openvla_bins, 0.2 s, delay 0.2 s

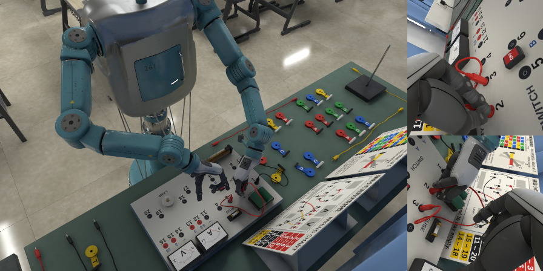R 32 183 938, 15 90 42, 93 -27 24, 57, tips 15 -2 125, 20 98 126, 5 43 89. L 144 202 1094, 9 82 57, 61 -49 62, 0, tips 12 -39 123, 22 -42 123, 6 -59 126. Base. Camera 1026, 1 -64 -77

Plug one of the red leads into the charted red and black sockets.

128 128 128 128 128 128 188 128 128 128 128 128 128 128 128 127 128 128 128 128 128 128 0 127 128 127 129 128 128 128 127 129 128 128 128
